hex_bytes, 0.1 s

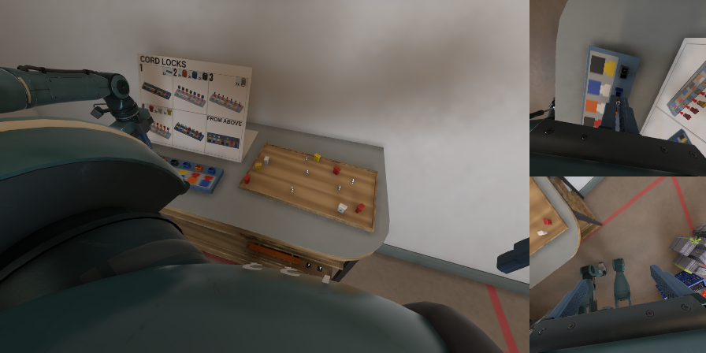R 336 249 51, 0 100 0, 77 0 -64, 110. L -387 446 523, 1 100 0, 27 0 96, 8. Base. Head 40 48. Camera 1281, 0 74 67, 100 0 0

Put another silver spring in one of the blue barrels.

80080080080080080000080380782A800800800FFF800800800800800
